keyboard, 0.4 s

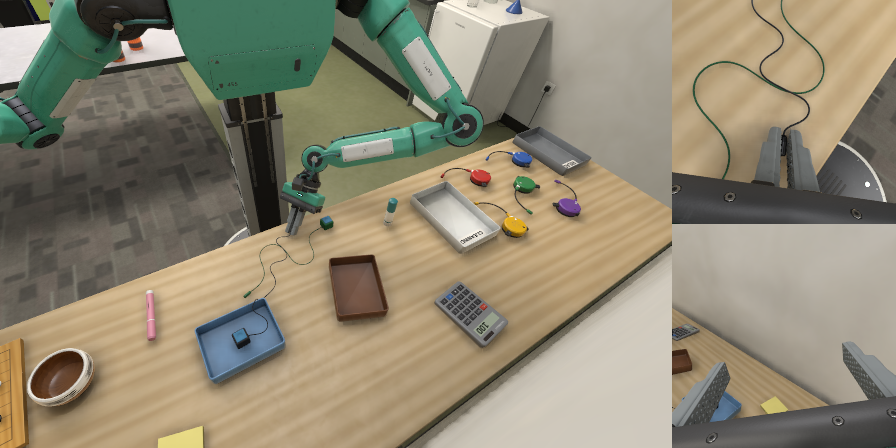R -482 274 277, 86 12 -49, -41 -40 -82, 110. L -82 706 591, -30 80 -52, -87 0 50, 7. Camera 1542, 4 75 66, 100 -6 0

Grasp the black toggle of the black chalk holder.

L> a1 r8 s1 x3
